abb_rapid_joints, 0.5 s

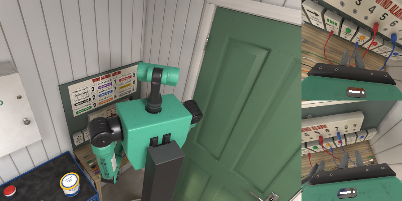R joints 21 13 -43 113 -6 -89 29, 584 -75 314, 68 -1 -73, 19 -96 19, 22. L joints 2 -4 -33 103 -37 -76 66, 549 65 214, 69 22 -69, 47 -86 20, 22. Torso joints 931. Base. Camera -586 339 1342, 72 -36 -59, -39 -92 9
T_ROB_R: MoveAbsJ [21.1,13.4,-42.6,113.3,-6.1,-88.8,28.6], vmax, fine, tool0;
T_ROB_R: g_MoveTo 21.7;
T_ROB_L: MoveAbsJ [1.7,-3.5,-32.9,103.3,-36.8,-75.5,65.6], vmax, fine, tool0;
T_ROB_L: g_MoveTo 21.7;
Set_torso [931.4];
Set_base [0.0,0.0,0.0];

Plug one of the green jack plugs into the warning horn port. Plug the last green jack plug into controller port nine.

T_ROB_R: MoveAbsJ [14.9,14.7,-36.9,111.9,-15.8,-90.2,42.0], vmax, fine, tool0;
T_ROB_L: MoveAbsJ [-6.1,-4.9,-30.1,111.2,-52.1,-84.3,77.9], vmax, fine, tool0;
Set_base [-0.1,0.0,0.0];
